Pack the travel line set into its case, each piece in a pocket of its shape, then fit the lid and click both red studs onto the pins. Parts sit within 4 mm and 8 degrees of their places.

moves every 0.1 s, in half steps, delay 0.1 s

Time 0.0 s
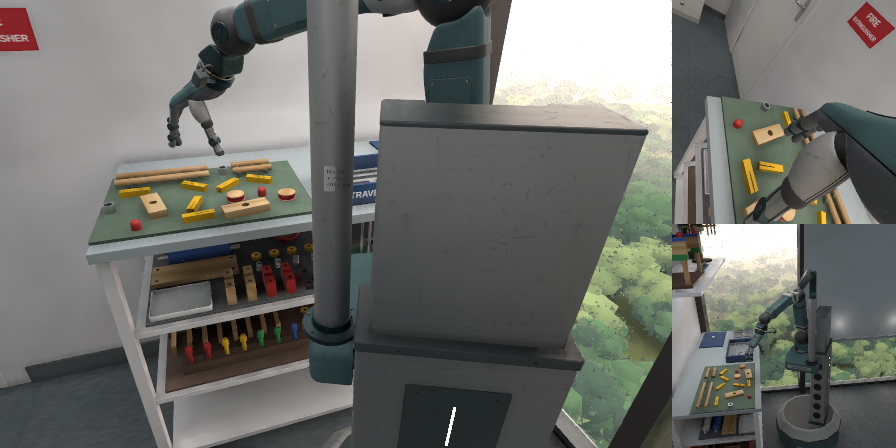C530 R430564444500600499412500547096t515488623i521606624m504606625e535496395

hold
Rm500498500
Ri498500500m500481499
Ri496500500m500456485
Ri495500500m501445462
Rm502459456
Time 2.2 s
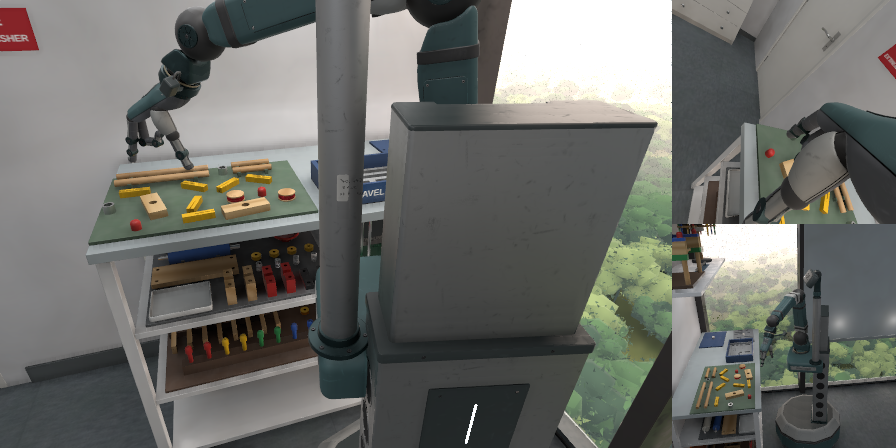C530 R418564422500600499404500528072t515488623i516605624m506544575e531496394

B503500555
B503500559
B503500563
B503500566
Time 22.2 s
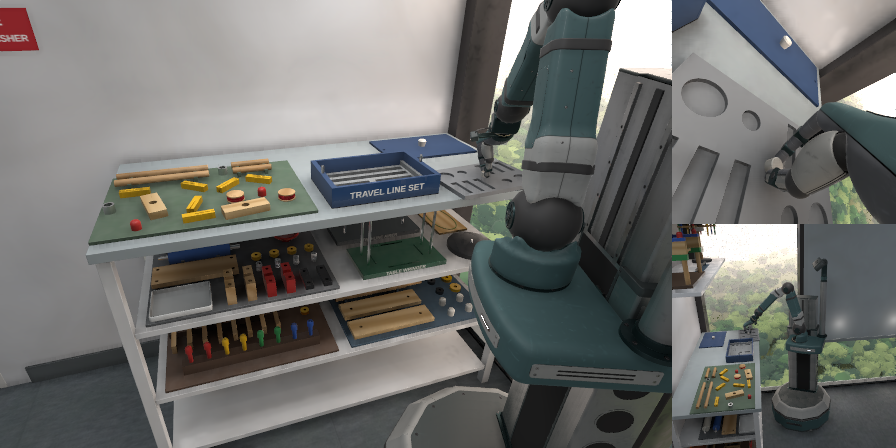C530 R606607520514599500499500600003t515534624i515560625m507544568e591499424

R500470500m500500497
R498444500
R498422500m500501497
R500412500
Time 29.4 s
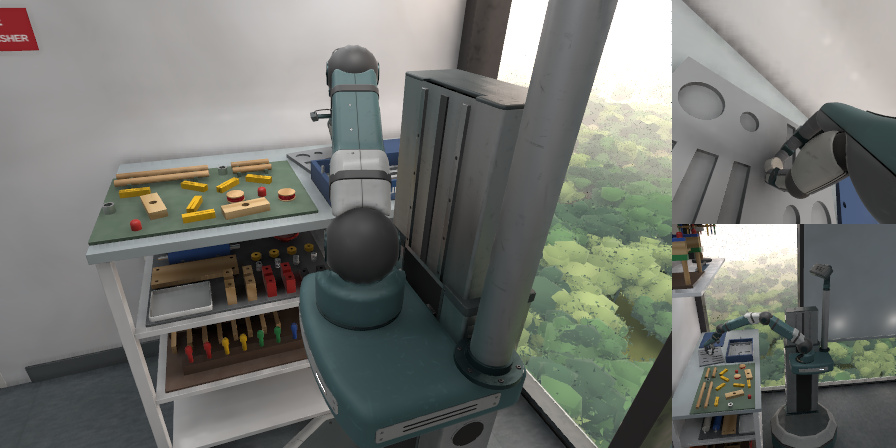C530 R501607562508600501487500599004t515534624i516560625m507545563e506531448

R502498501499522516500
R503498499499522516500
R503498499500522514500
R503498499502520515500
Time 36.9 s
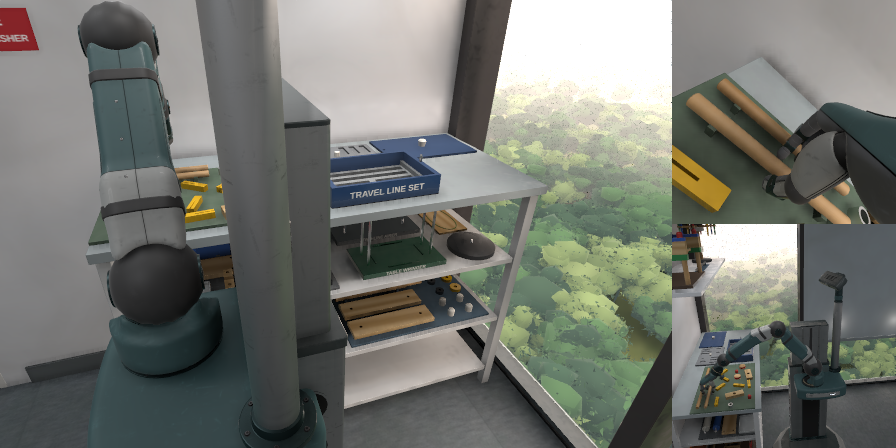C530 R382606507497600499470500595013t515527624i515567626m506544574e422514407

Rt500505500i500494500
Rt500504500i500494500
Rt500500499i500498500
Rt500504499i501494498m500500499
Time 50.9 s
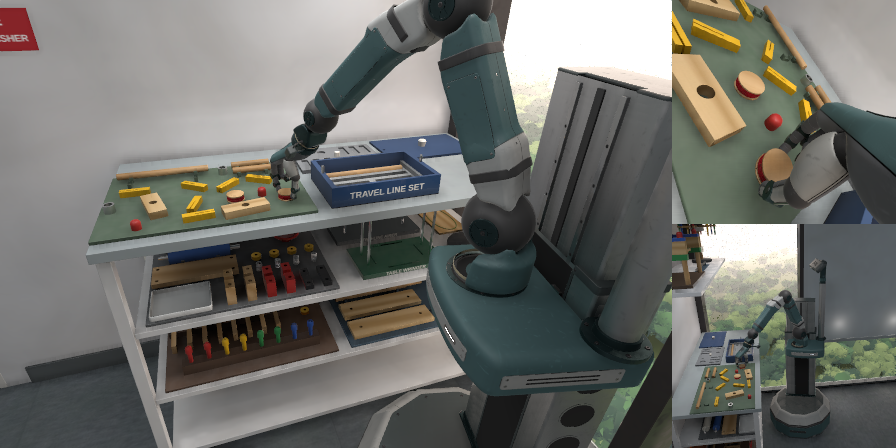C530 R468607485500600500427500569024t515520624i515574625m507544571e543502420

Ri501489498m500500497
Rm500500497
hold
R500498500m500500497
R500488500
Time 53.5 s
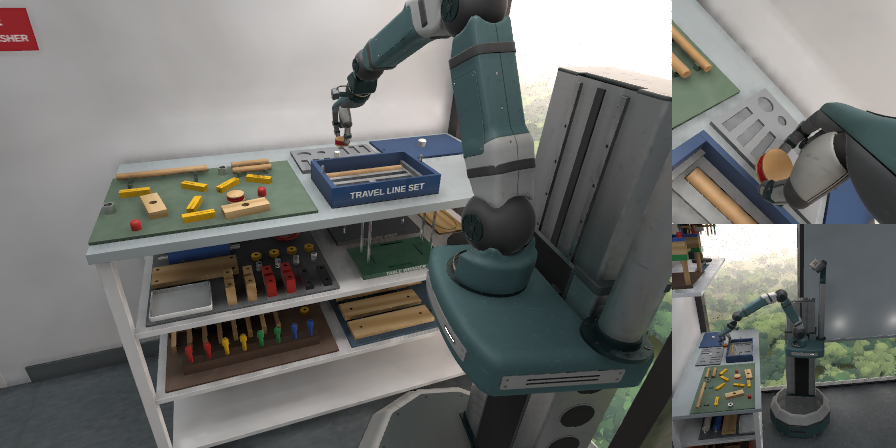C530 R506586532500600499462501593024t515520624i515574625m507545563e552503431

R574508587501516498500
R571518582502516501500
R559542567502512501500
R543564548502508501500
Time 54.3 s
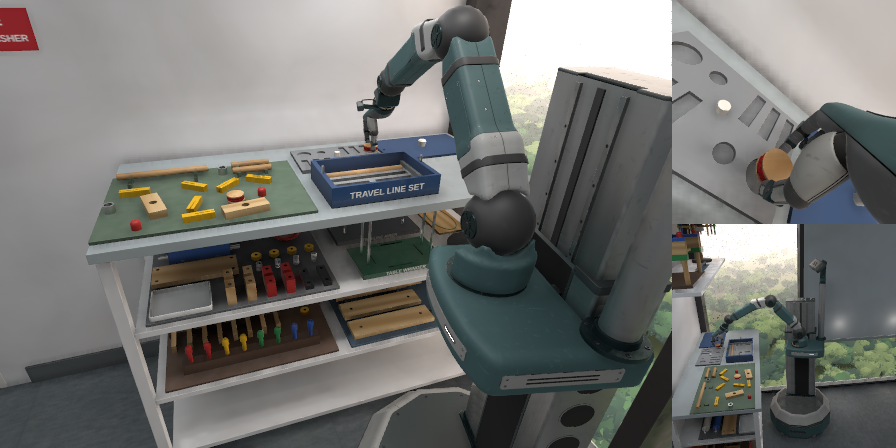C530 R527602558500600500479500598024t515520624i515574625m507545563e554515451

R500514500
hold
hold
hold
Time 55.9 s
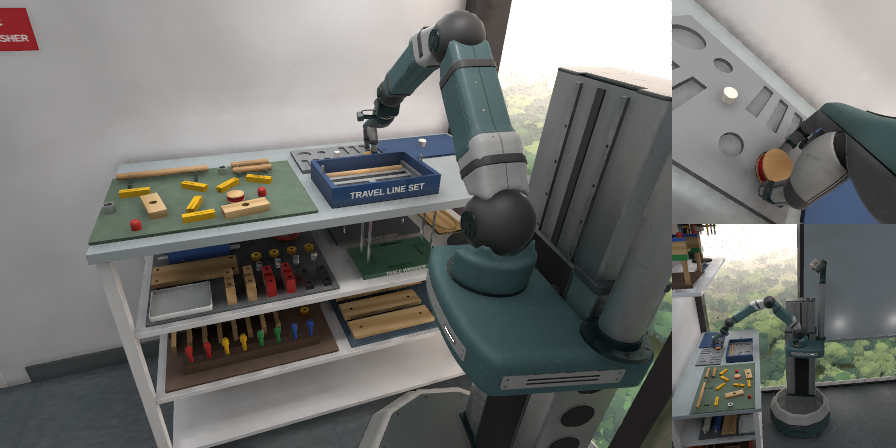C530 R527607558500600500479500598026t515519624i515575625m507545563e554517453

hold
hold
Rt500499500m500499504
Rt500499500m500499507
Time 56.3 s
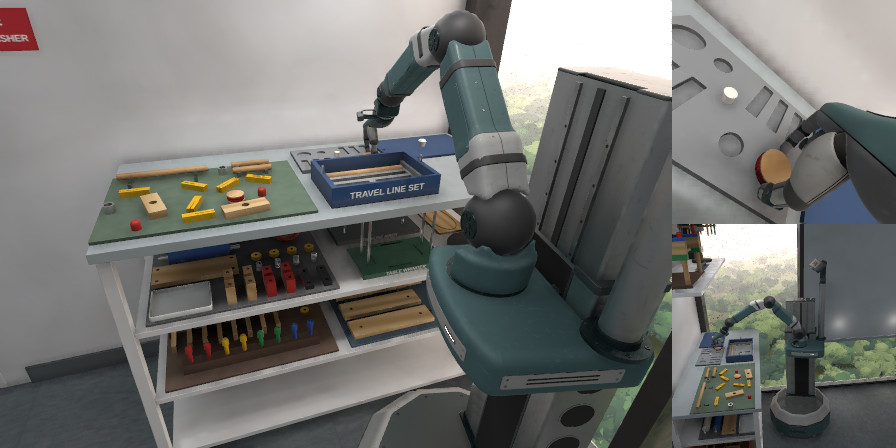C530 R527607558500600500479500598029t515517624i515577625m507545563e554517453

R500492500m500499507
R500480500m500500506
R501468498m500500504
R500458500
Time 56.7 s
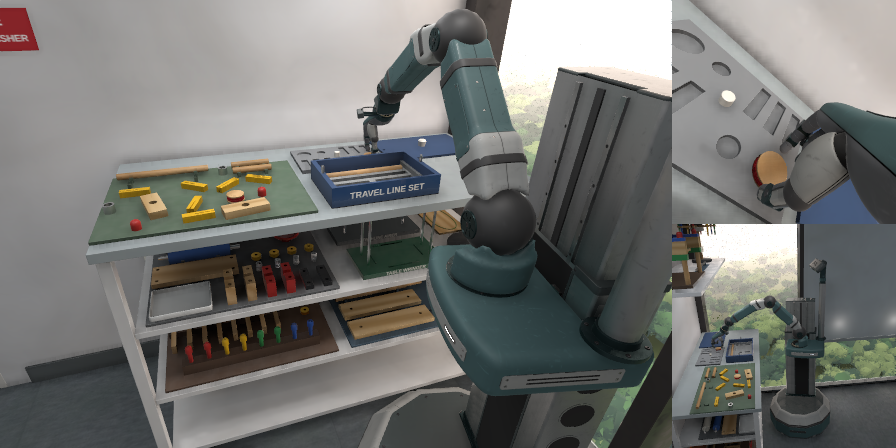C530 R527605558500600499479500598029t515516624i515577625m507543572e554516452

R500464500
R500482500m500500501
hold
hold
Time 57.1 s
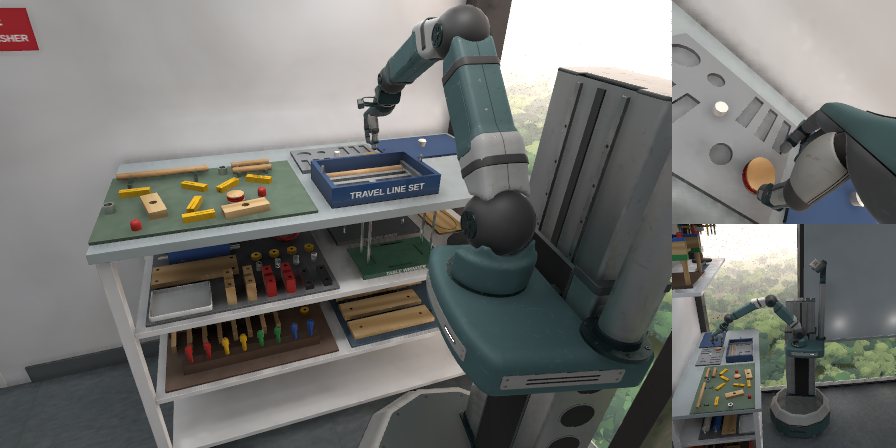C530 R527599558500600500479500598029t515516624i515577625m507543574e555514450

hold
R483474488502498501500t500488500i500512500
R462450474504494501500t500483500i500517500
R440450458504488501500
R423464448504484501500
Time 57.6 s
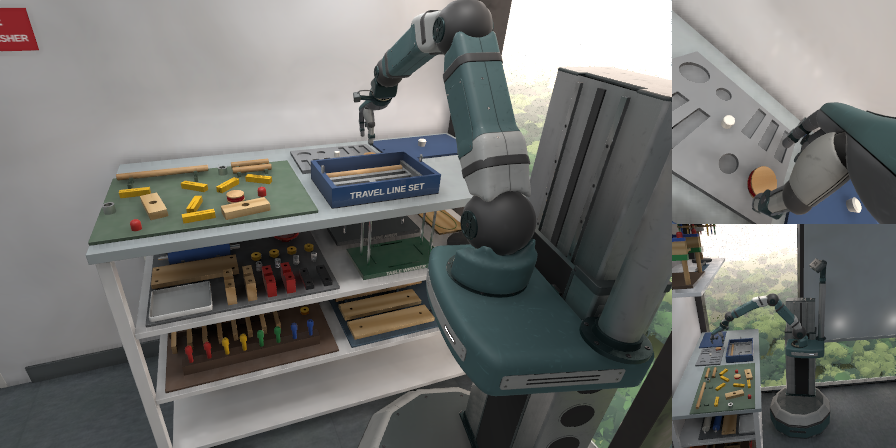C530 R522592554499600502475498597048t515504625i515591625m507543574e554512447

R412482442506482502500
R409492439506482502500
R409498439506480502500
R407500438506480502500
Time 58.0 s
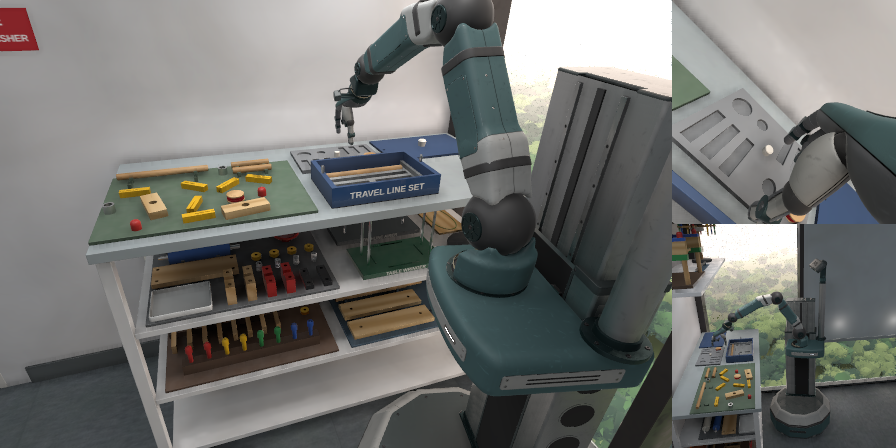C530 R503588542498600505462494593055t515499624i515594625m507543574e551507438

R407500438503480503500
R407500438503482503500
R407500438505480504500
R408500437505480504500
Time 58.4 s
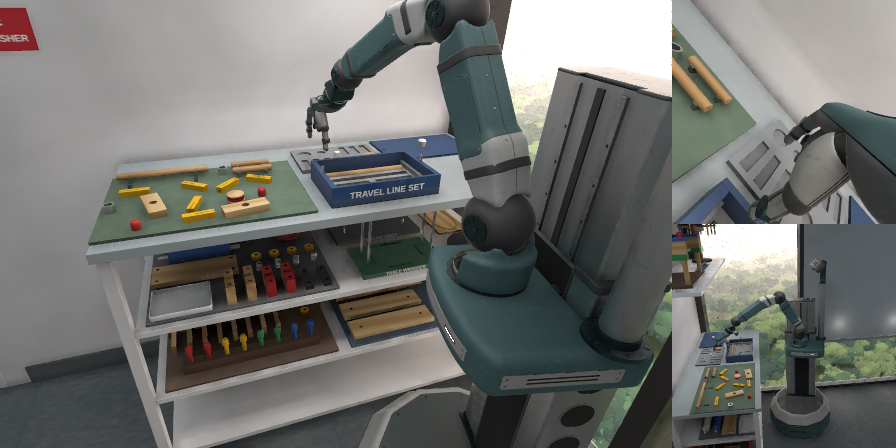C530 R484588529495599509449490586055t515499624i515594625m507543574e547505432

R407500438505480504500
R407500438505480504500
R408502437503480503500
R408500437502482505500
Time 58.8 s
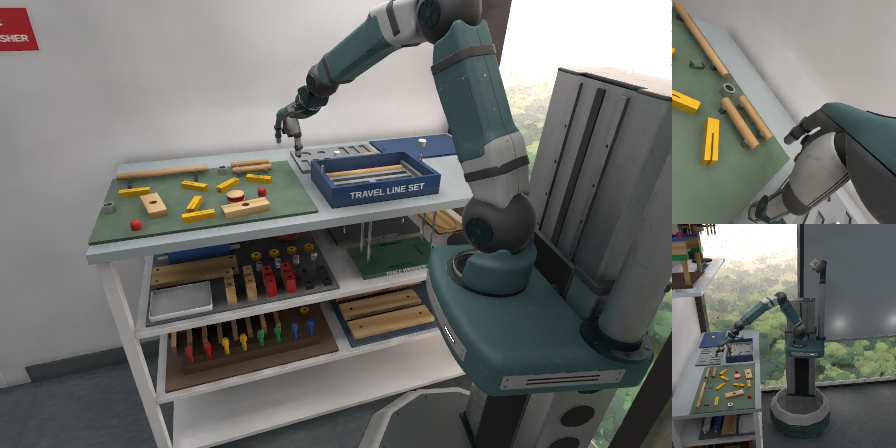C530 R464588516491599512437485576055t515499624i515594625m507543574e542505428

R408500437504482506500
R409500437504480506500
R409500437504480506500
R407500438504482506500
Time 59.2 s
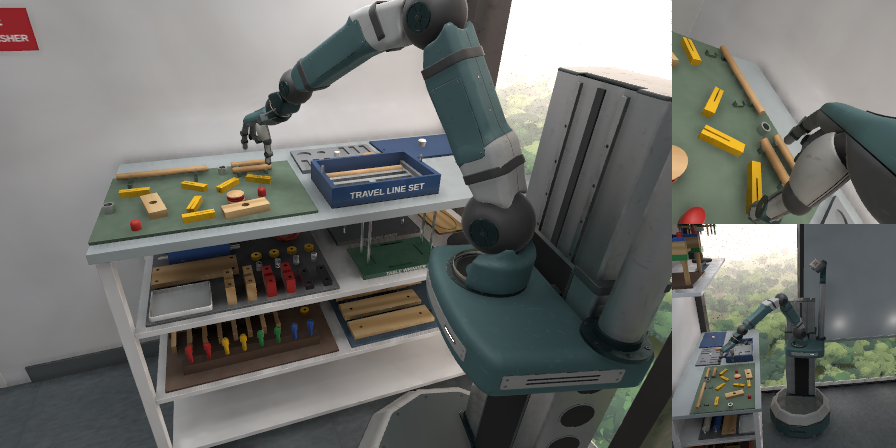C530 R445588503486598513427481566055t515499624i515594625m507543574e536506426

R407502438502482505500
R409504437502482505500
R411508438504482506500
R411510438504484508500
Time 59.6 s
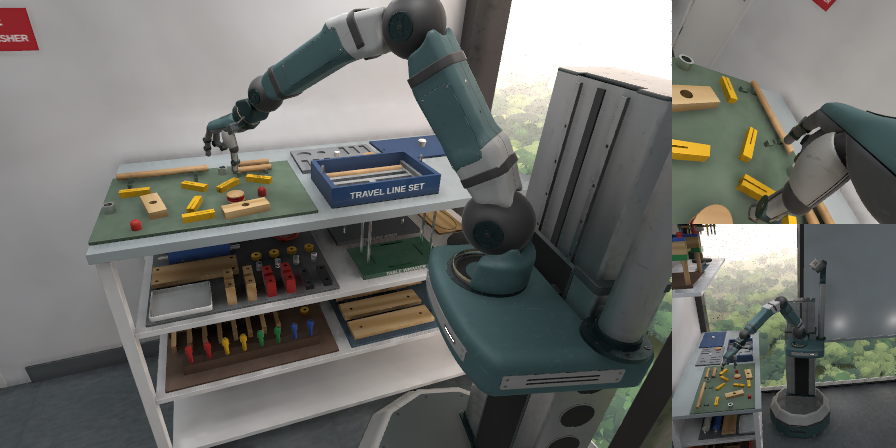C530 R425589490481597513420477555055t515499624i515594625m507543574e529509425

R409516437502484507500
R411522438502484505500
R415524441502486505500
R421522446502488507500
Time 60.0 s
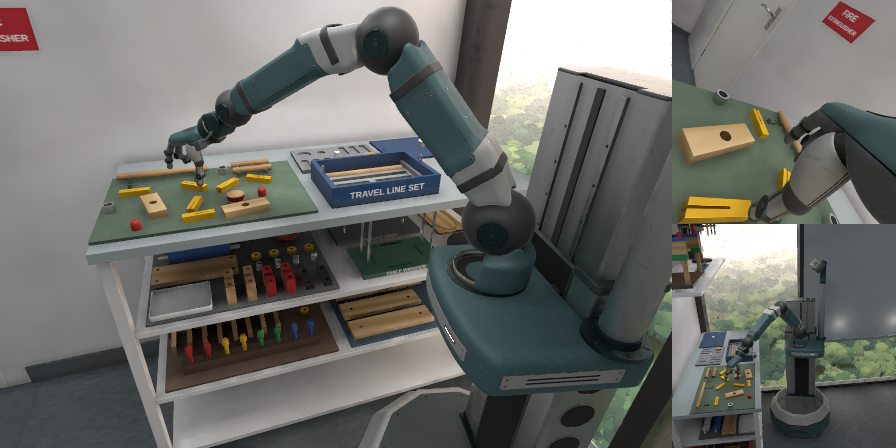C530 R406593477476596513415473544055t515499624i515594625m507543574e519515423

R435518455502490505500
R453514465502492505500
R476508479501496503500
hold
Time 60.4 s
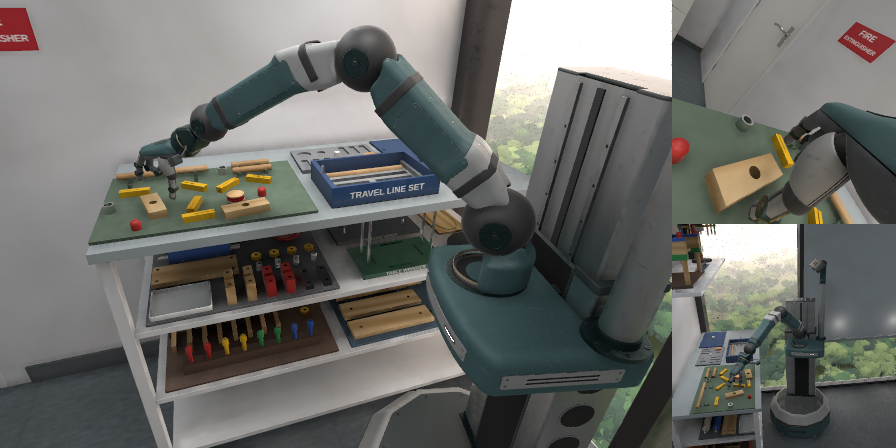C530 R393597468472595512413469538055t515499624i515594625m507543574e510521422

hold
hold
R500522500
R498542499
R488540492500498500500
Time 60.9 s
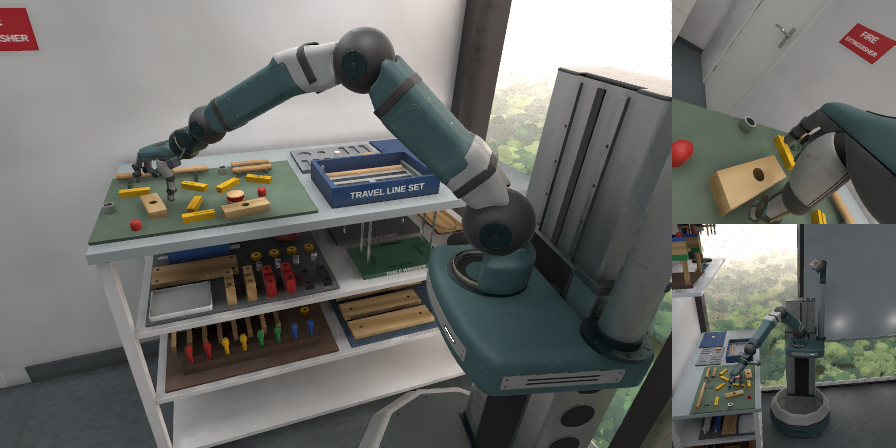C530 R393598468471595512413469538055t515499624i515594625m507543574e509522422

R479522480500496500500
R473508474500494500500
R469502474500494500500
R466500476500494500500
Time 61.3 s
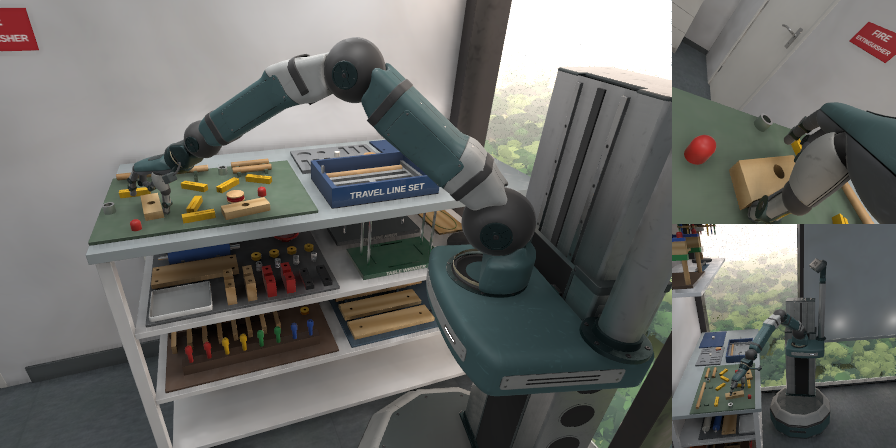C530 R389604464471595511412469535055t515499624i515594625m507543574e505526422

R464498477
R470484483499496502500
R480474491502496501500
R491470501508492490500
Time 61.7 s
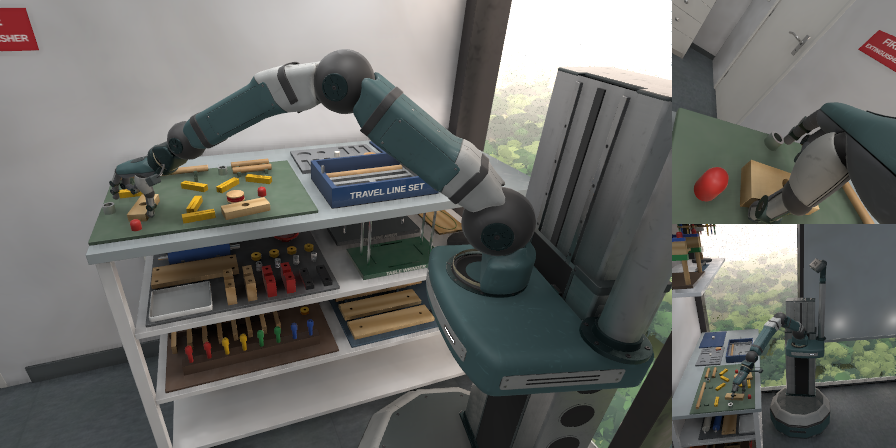C530 R382603460471595510410469532055t515499624i515594625m507543574e502530421

R499476508515486482500
R502488511519482477500
R504498514519480475500
R502504513517478476500
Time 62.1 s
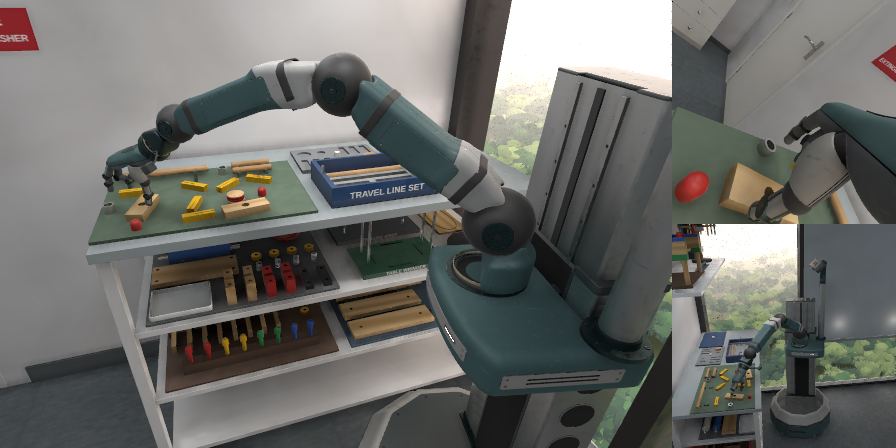C530 R382598461481597517405477521055t515499624i515594625m507543574e501532421

R502504513517478476500
R504504514517478476500
R504504514514478477500
R502502507509486486500
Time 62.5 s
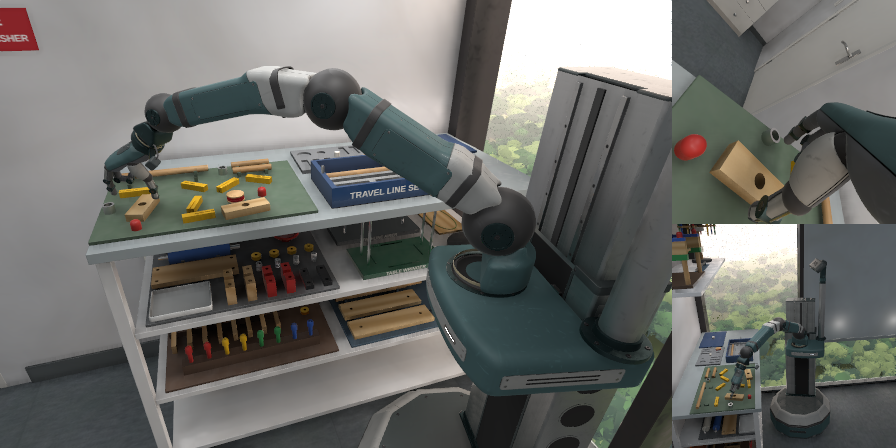C530 R383599465495596528400494502055t515499624i515594625m507543574e497538423

R501500503
hold
hold
R506518502t500507500i500494500
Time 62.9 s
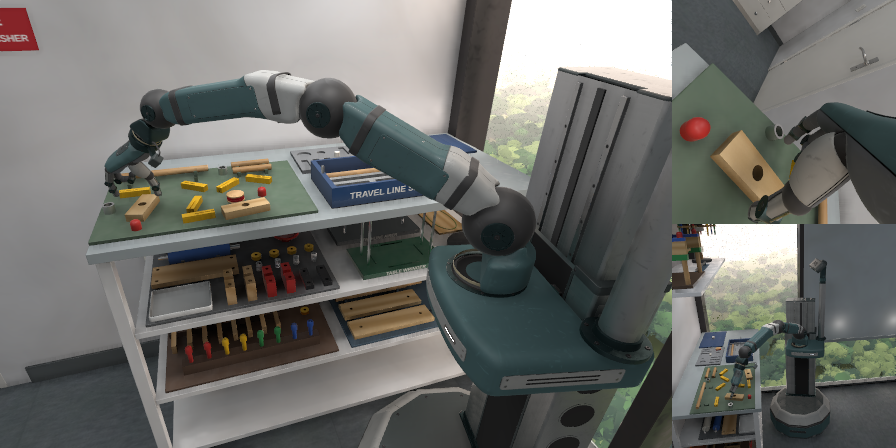C530 R383599466499595531400500496055t515499624i515594625m507543574e495541424

R510534501500502500500t500513500i500487500
R508534503t500512500i500488500
R504528501t500501500i500499500
R500518500t500505500i500495500m500500499
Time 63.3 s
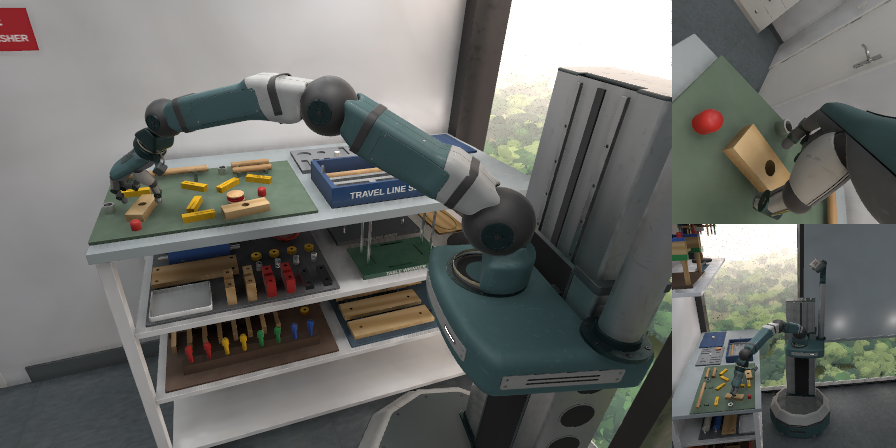C530 R384605466499595531400500496039t515509624i515583625m507543574e496540424

Rt500504500m499500500
R500500500t500504500
Rt500504500i500495500m500500501
Ri500495500
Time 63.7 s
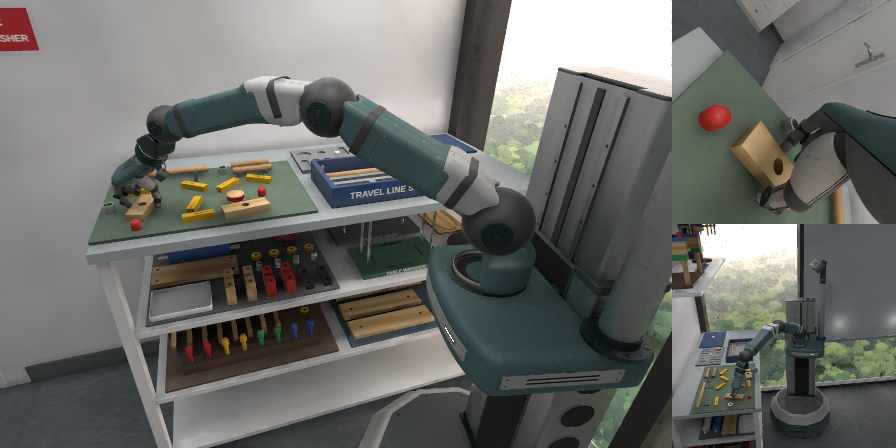C530 R385607466499595531400500496033t515513624i515579625m506543574e496541424

Rt500504500i500495500
Rt500504500i500495500
Rt500504500i500495500
Rt500504500i500495500
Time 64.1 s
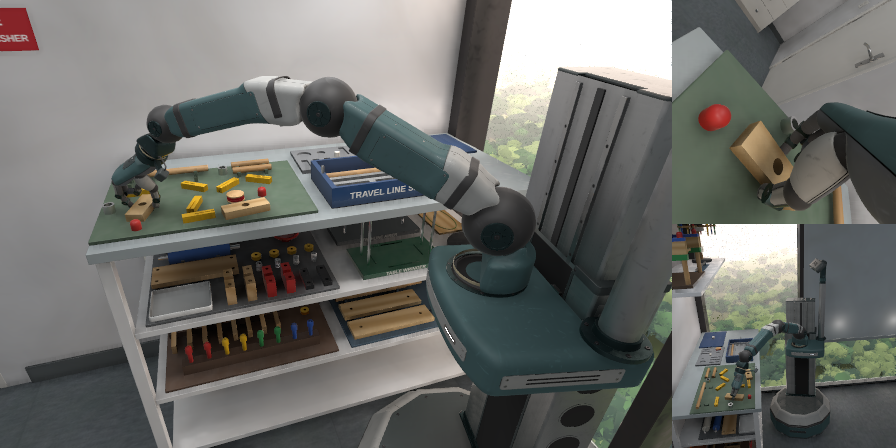C530 R385607466499595531400500496026t515517624i515573625m506543575e496541424

Rt500501500i500499500
Rt500504499i500496499m500500499
Rt501508499i501492499m500500497
hold
Rt500508499i501491498m500500497
Rt500509499m500500497
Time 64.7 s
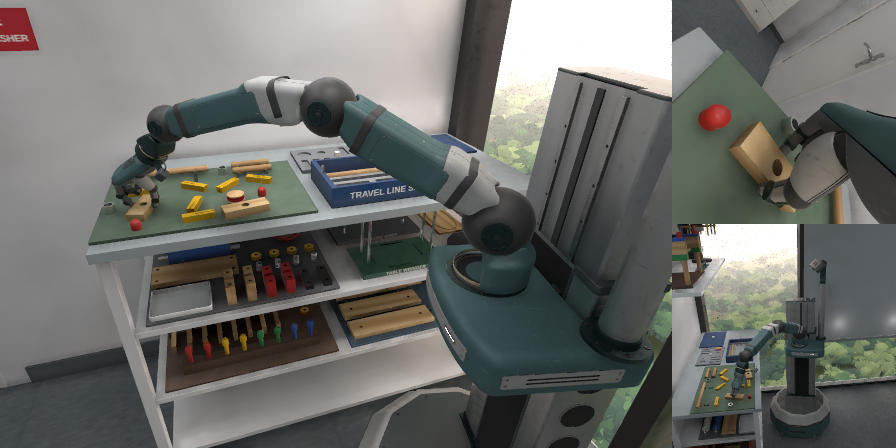C530 R385607466499595531400500496022t515519624i515570626m506543572e496541424

Rm500500497
Rm500500497
hold
R500500500497502501500m500500497
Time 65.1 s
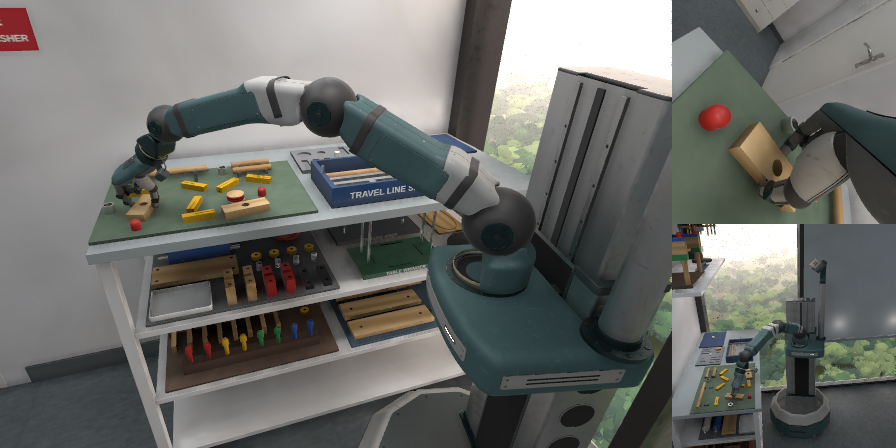C530 R385607466499595531400500496022t515519625i515570625m506543568e496541424

R499500502489512501500
R499498504481522500500m500500497
R499498504478526501500
R501500504480528504500
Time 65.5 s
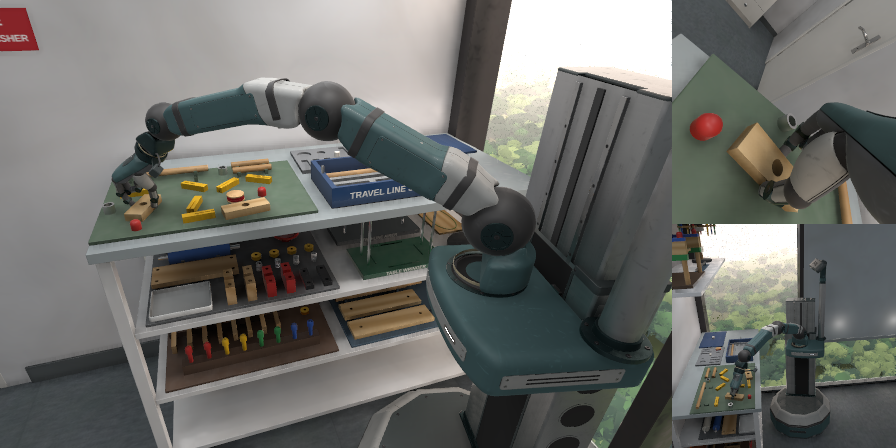C530 R384607466502598522400500508022t515519625i515570625m506544565e495543425

R501498504480528504500m500501498
R501500504479528506500
R501500503481528506500
R501498503481528506500
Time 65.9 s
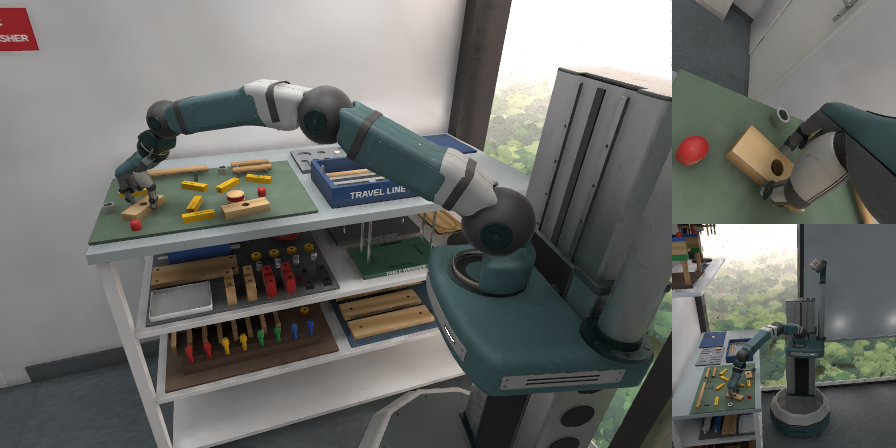C530 R385607467501600506404500529022t514520624i515570625m506544563e494545426

R501494504483526507500
R501488504487520506500
R502466501492510504500
R500452500
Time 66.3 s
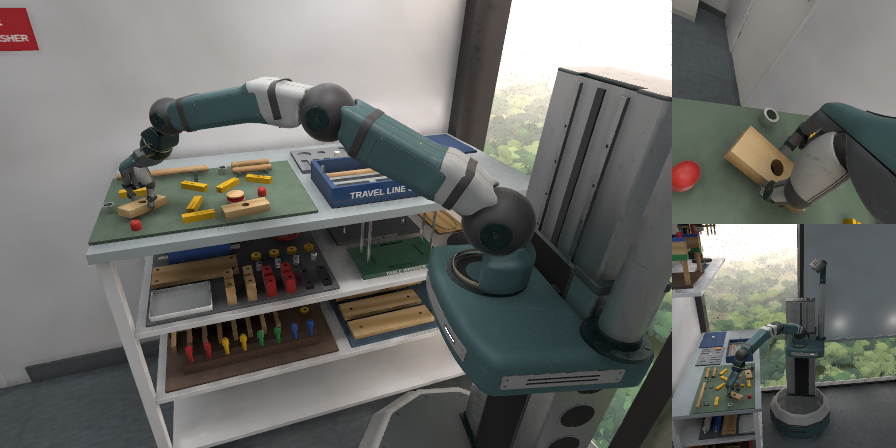C530 R385605467497600495411500545023t514519624i515570625m506544563e495544427

R500464500500500500500
hold
hold
hold
R532488507501502498500
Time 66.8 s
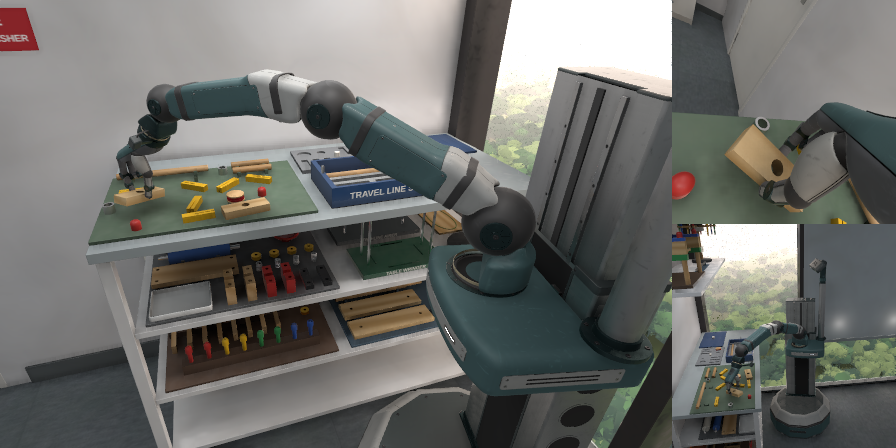C530 R385599467497600494411500545023t515519625i515570625m506544563e496542427

R563474513
R585462518501504496500
R593464519499506496500
R598468521499506496500
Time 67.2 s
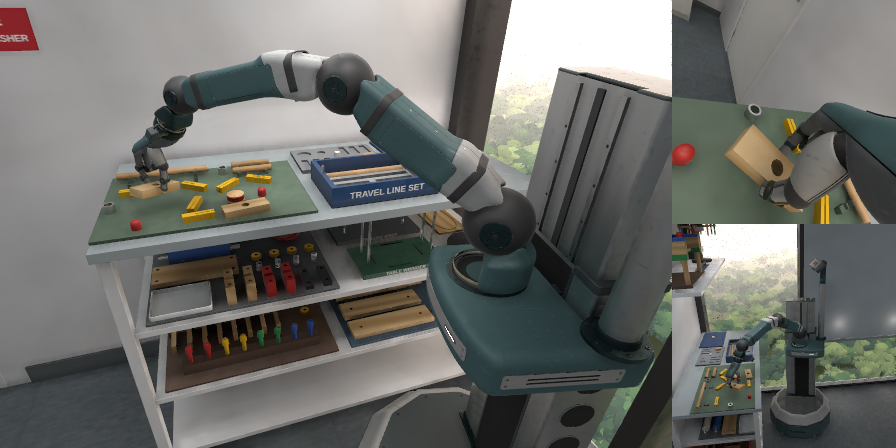C530 R396594469498600495412501547023t515519625i515570625m506544563e504529426

R602468522500506494500t502509499m500501500
R602476524500506494500
R604482525500508494500
R605488526500508494500
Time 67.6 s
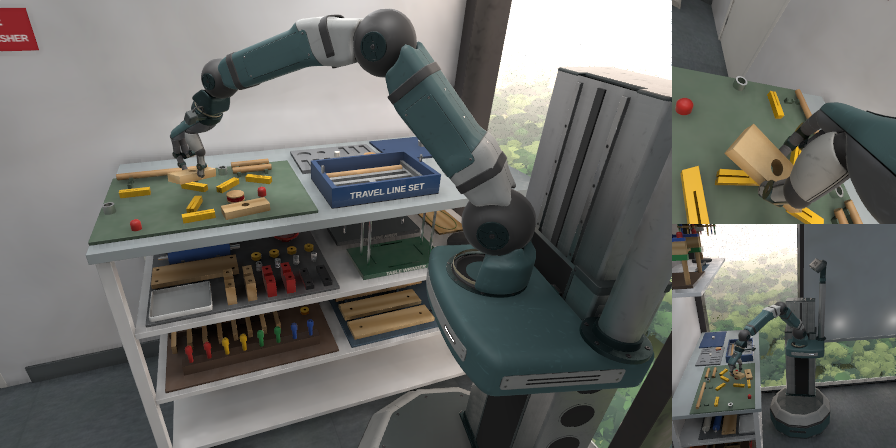C530 R418588474501600496414503551023t516519625i515570625m506545563e519514423

R605494526500510494500
R605498526500510494500
R605498526500510494500
R605498526498512493500
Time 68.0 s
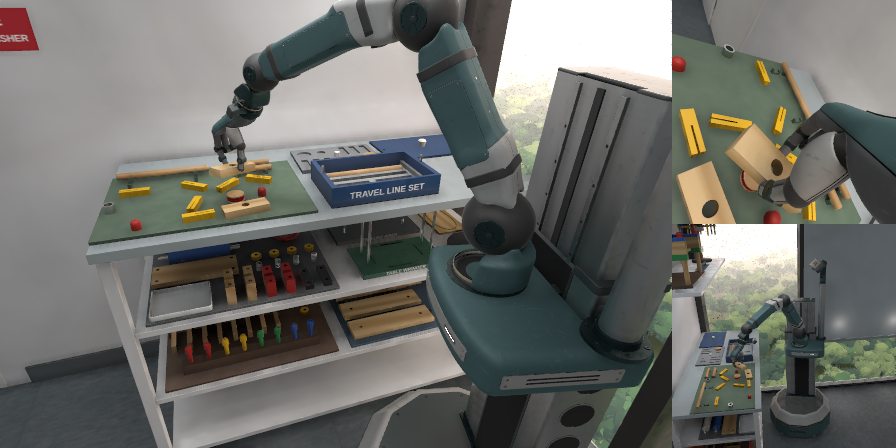C530 R441586479504600496418506558023t516520625i515570625m506545563e534505420

R605498528498514493500
R607498528500514494500
R607498528500514494500
R607498528499516496500
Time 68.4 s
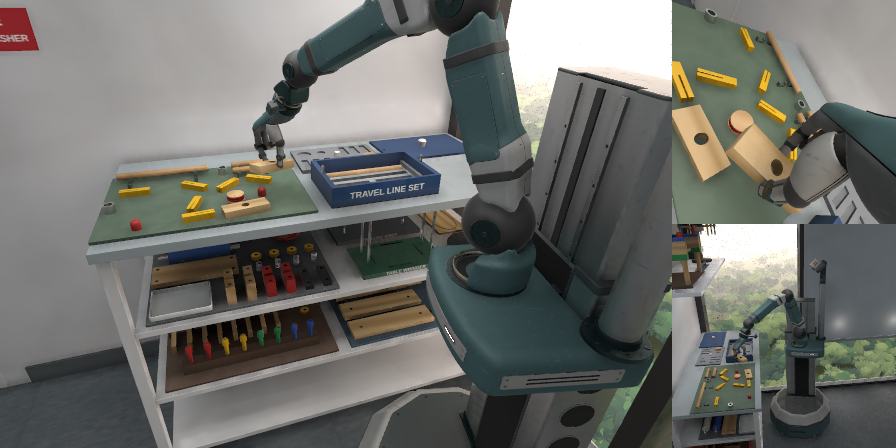C530 R463586484507600495425509565023t516520625i515570625m506545563e546500416

R607498528498516495500
R609496529498516493500
R609496529498518493500
R609498529498520495500t499509499
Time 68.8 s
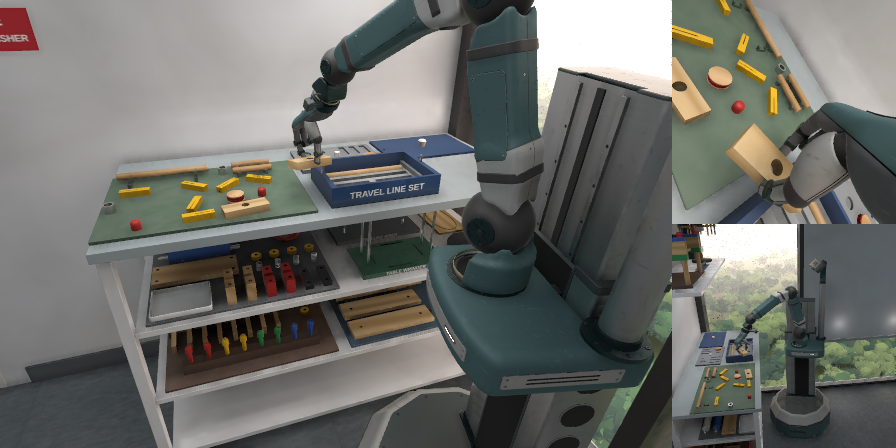C530 R486586489510599493433512574023t516520625i515570625m506545563e555497411

R609498529498520495500
R610498529498520495500
R610498529498522495500
R610498529498522495500
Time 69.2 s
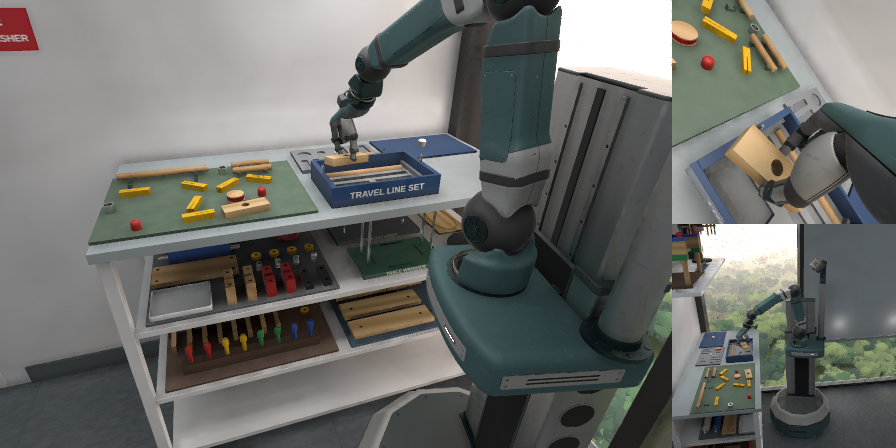C530 R509586494512599490446515583023t515519625i515570625m506545563e562496406

R613500528498524495500
R613504528498524495500
R607512528498522495500
R585536523497518497500
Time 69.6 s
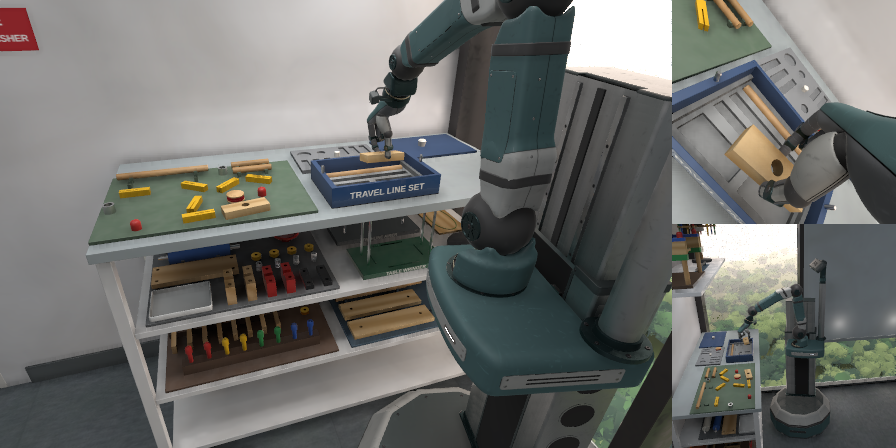C530 R531586499512598486461518591023t515519625i515570625m506545563e564496404

R560560516499512497500
R533564509501506498500
R515554505
R506538502
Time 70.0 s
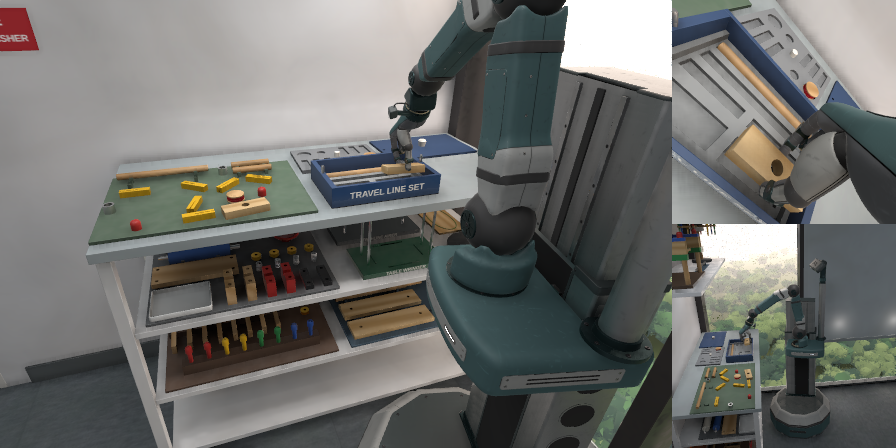C530 R544597502512598483471520594023t515519625i515570625m506545563e564496409

R502526501
R502512501
hold
R500500500t501509498i501492499
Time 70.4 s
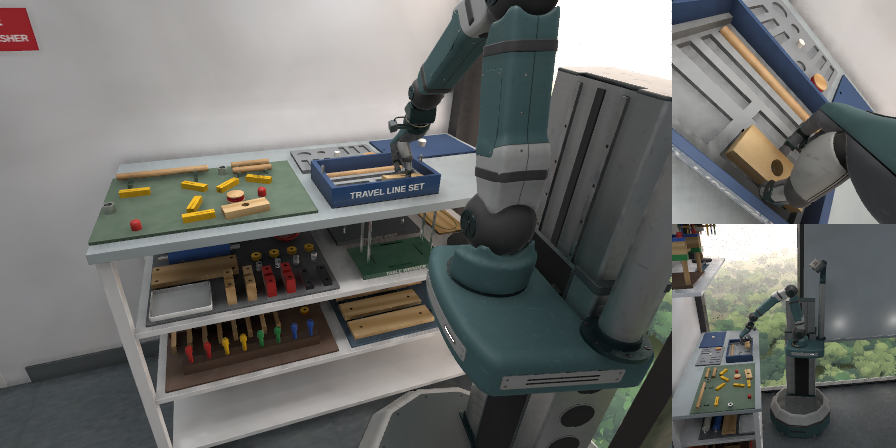C530 R544603502512598484471519594023t515519625i515570625m506545563e563497412

hold
hold
R499502502498500499500
R499506502
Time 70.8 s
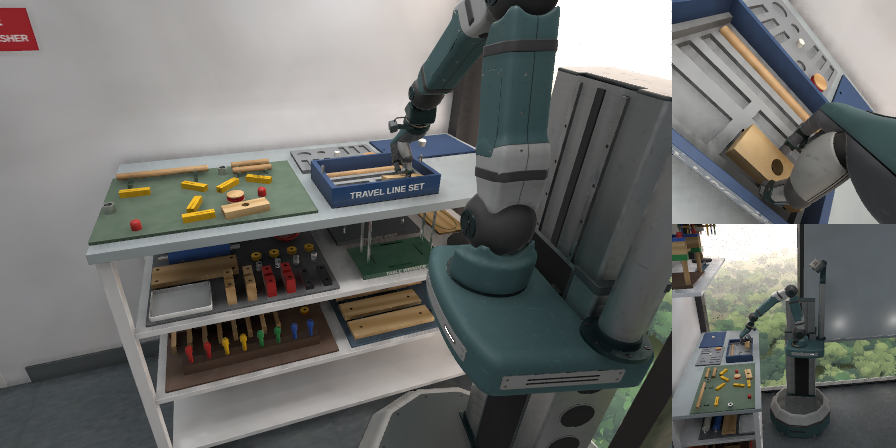C530 R544603502512598484471519594023t515520624i515571626m506545563e563497412

R499512502498500499500
R500514500
R499510502
R499504504
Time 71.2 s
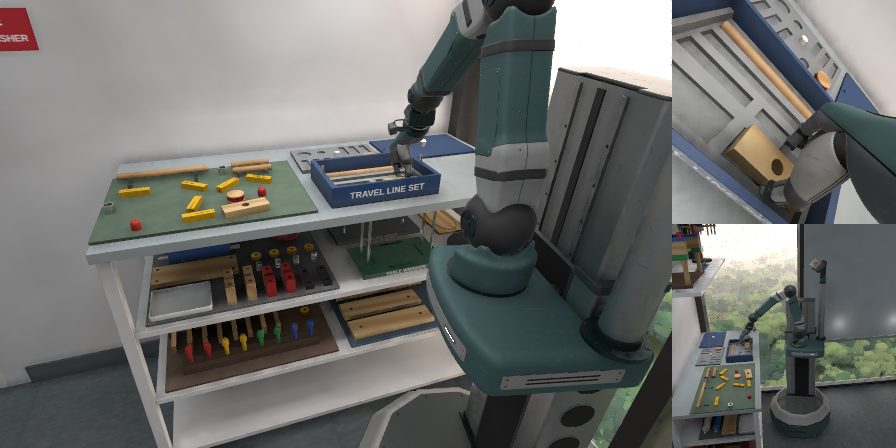C530 R544605503512598482471521593023t515520624i515571626m506545563e563497415

hold
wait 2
Rt501504499i501496499
Rt500501500i500499500
Rt500498500i500502500
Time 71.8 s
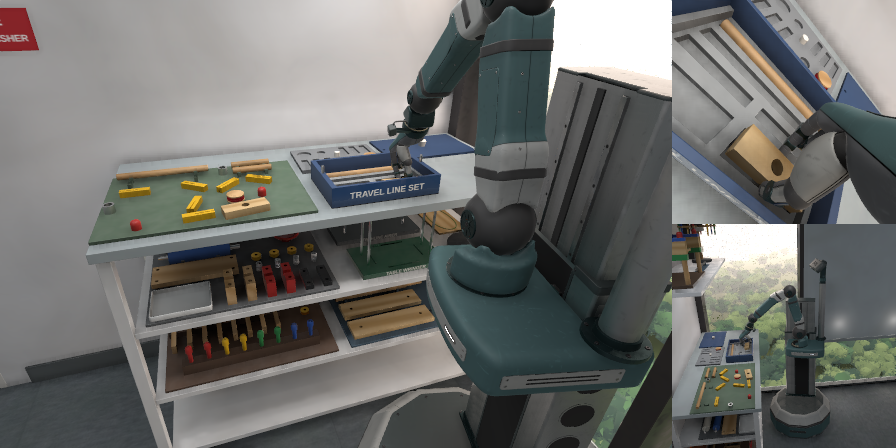C530 R544606503512598482471521593023t515519624i515570626m506545563e563498415

Rt500496500i500504500
Ri500504500
hold
Rt500501500i500503500
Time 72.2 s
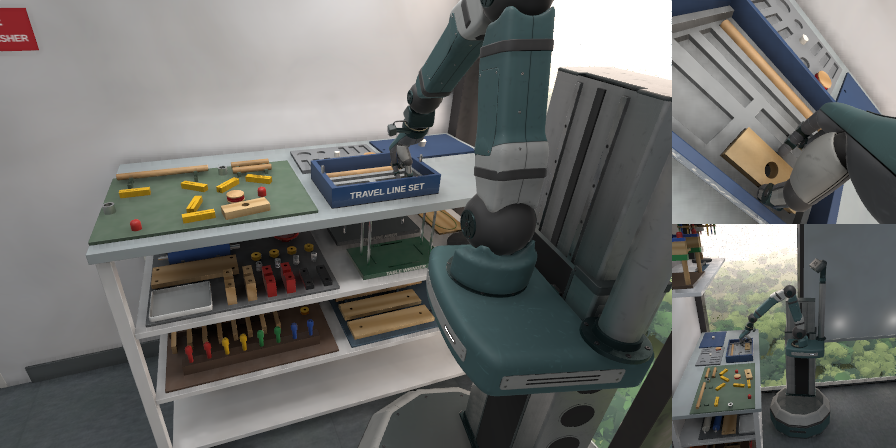C530 R544606503512598482471521593029t515516624i515573626m506545563e563498415

Ri500503500
R499494502i500503500
R499482502i500503500
R500468500i500502500m500499503
R501458498m500498507
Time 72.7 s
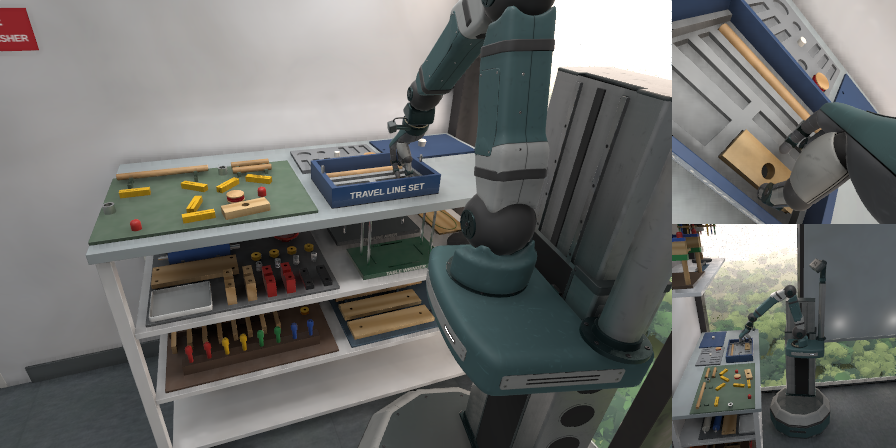C530 R544603503512598482471521593029t515517624i515576625m506545563e563497414

R500466500t500501500i500499500m500498507
R500482500m500499507
Rm500500505
hold
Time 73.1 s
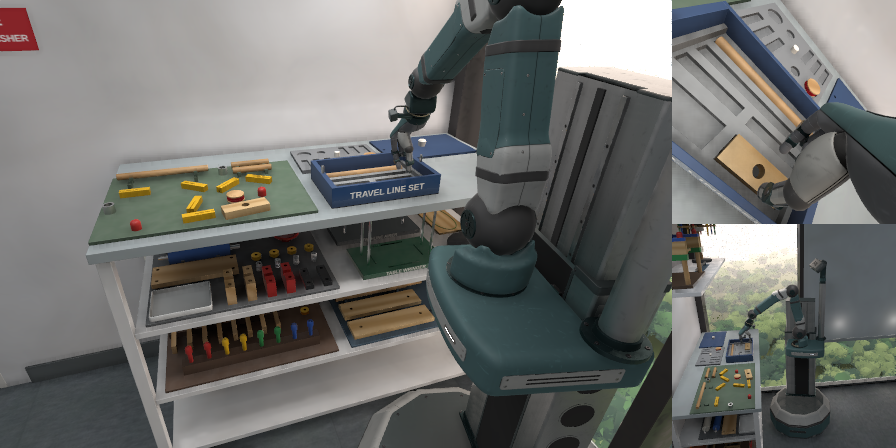C530 R544597503512598482471521593027t515518624i515576625m506543571e564497411

hold
R490470499500498500500t500488500i500512500m500500501
R477444494502494501500t500482500i500518500
R446450484506488502500t500484500i500516500
